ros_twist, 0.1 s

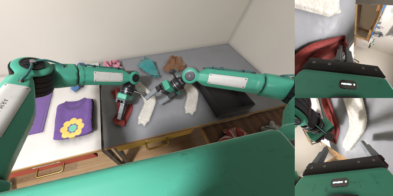R 481 -132 881, -2 74 -67, 11 -67 -74, 109. L 449 55 831, -71 42 -57, -49 29 82, 9. Base. Head -12 54. Camera 127 -17 1412, 57 -12 -81, -21 -98 0

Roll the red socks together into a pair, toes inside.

right_twist: {linear: {x: 0.000, y: 0.000, z: 0.000}, angular: {x: 0.00, y: 0.00, z: 0.00}}
right_gripper: {position: 0.109}
left_twist: {linear: {x: -0.003, y: 0.002, z: 0.016}, angular: {x: -0.05, y: -0.05, z: 0.00}}
left_gripper: {position: 0.015}
cmd_vel: {linear: {x: 0.000, y: 0.000}, angular: {z: 0.00}}
head: {pan: 0.00, tilt: 0.00}
